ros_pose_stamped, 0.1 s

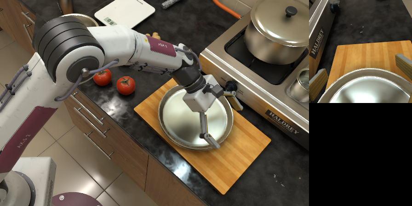R 205 -651 90, -44 -63 -64, -80 60 -3, 144. Camera -162 -362 866, 51 -7 -86, -4 -100 6
pose: {position: {x: 0.2051, y: -0.6514, z: 0.0902}, orientation: {x: 0.400, y: -0.811, z: 0.206, w: 0.374}}
gripper: {position: 0.1439}

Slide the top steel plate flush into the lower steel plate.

pose: {position: {x: 0.1977, y: -0.6215, z: 0.1374}, orientation: {x: 0.400, y: -0.810, z: 0.219, w: 0.370}}
gripper: {position: 0.1440}
